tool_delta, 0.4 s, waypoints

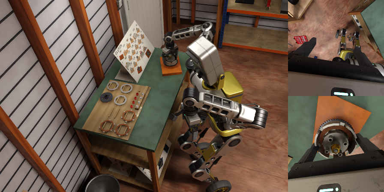R 63 1445 1641, 1 100 0, 81 -1 59, 110. L 102 1060 732, 0 100 0, -26 0 96, 110. Base. Camera 1527, -7 75 66, 100 10 0

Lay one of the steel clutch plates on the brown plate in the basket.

R499492441501500501500 B500500500
